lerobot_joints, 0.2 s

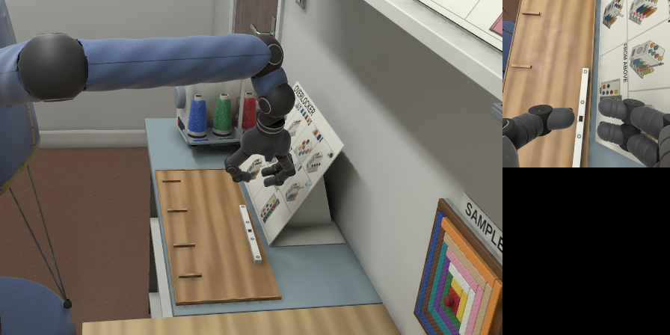R joints 122 45 -119 90 -71 42 125, 813 -286 147, -9 38 -92, 97 22 -1, 26, tips 0 -25 158, 15 23 160, -15 24 160. Torso joints 469. Base. Camera 786 -1750 905, 1 90 -45, 100 3 8
{"j1.pos": 122.0, "j2.pos": 44.5, "j3.pos": -119.2, "j4.pos": 89.7, "j5.pos": -71.1, "j6.pos": 41.8, "j7.pos": 124.9, "grip.pos": 17, "thumb_x.pos": 0.0, "thumb_y.pos": -25.0, "thumb_z.pos": 158.4, "index_x.pos": 15.2, "index_y.pos": 22.9, "index_z.pos": 159.8, "middle_x.pos": -15.2, "middle_y.pos": 24.0, "middle_z.pos": 160.1, "t1.pos": 469.3, "forward.pos": 0.0, "left.pos": 0.0, "turn_left.pos": 0.0}

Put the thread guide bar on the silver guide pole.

{"j1.pos": 123.3, "j2.pos": 44.0, "j3.pos": -121.9, "j4.pos": 90.0, "j5.pos": -72.4, "j6.pos": 38.4, "j7.pos": 123.9, "grip.pos": 17, "thumb_x.pos": 0.0, "thumb_y.pos": -24.7, "thumb_z.pos": 158.5, "index_x.pos": 15.2, "index_y.pos": 24.0, "index_z.pos": 159.8, "middle_x.pos": -15.2, "middle_y.pos": 23.0, "middle_z.pos": 160.1, "t1.pos": 469.0, "forward.pos": 0.0, "left.pos": 0.0, "turn_left.pos": 0.0}
